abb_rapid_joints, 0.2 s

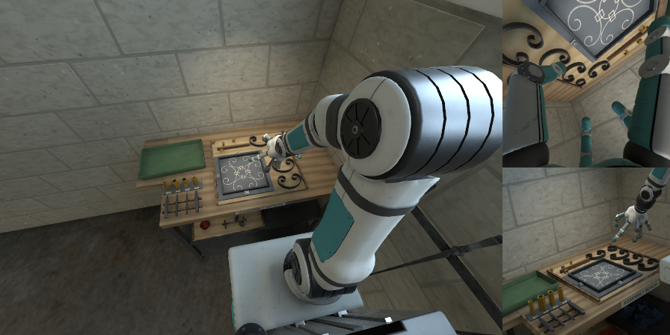R joints 4 5 139 -14 -2 15, 551 -33 231, 62 -4 -78, 78 -7 62, 99, tips 0 -62 147, 111 -37 130, 32 45 147, -32 45 147, -111 -37 130. Torso joints 777. Base. Camera 14 173 855, 59 -11 -80, -18 -98 0
MoveAbsJ [4.2,4.5,139.4,-13.9,-2.4,14.9], vmax, fine, tool0;
g_MoveTo 98.6;
Set_thumb [0.0,-61.5,147.1];
Set_index [111.4,-36.6,130.1];
Set_middle [32.4,44.6,146.8];
Set_ring [-32.4,44.7,146.8];
Set_little [-111.4,-36.6,130.2];
Set_torso [776.6];
Set_base [0.0,0.0,0.0];

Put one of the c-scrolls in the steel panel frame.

MoveAbsJ [-0.1,8.0,140.8,2.3,-6.9,-18.2], vmax, fine, tool0;
g_MoveTo 98.8;
Set_thumb [0.0,-57.5,147.1];
Set_index [113.4,-36.9,129.4];
Set_middle [33.8,45.9,147.0];
Set_ring [-33.8,45.9,147.0];
Set_little [-113.4,-36.9,129.4];
